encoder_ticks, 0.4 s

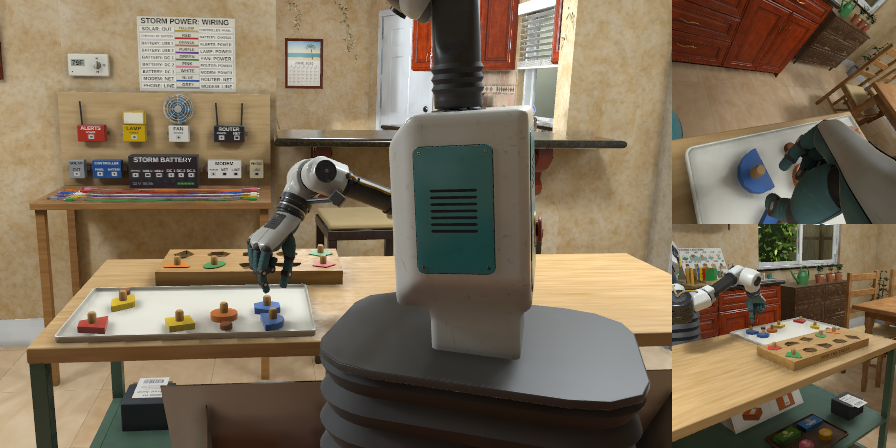R joints 9 61 129 87 -79 -28, 393 -272 79, 0 0 -100, 41 91 0, 16, tips 15 25 124, 15 69 125, 7 43 74, -10 40 66, -22 40 60. Torso joints 283. Base. Camera -95 854 461, 30 -93 -21, -95 -31 2
2156,2741,3513,3035,1149,1731,16,15,25,124,15,69,125,7,43,74,-10,40,66,-22,40,60,283,0,0,2048

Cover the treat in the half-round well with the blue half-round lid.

2126,2665,3557,2936,1130,1792,16,15,25,124,15,69,125,7,43,74,-10,40,66,-21,40,60,283,0,0,2048
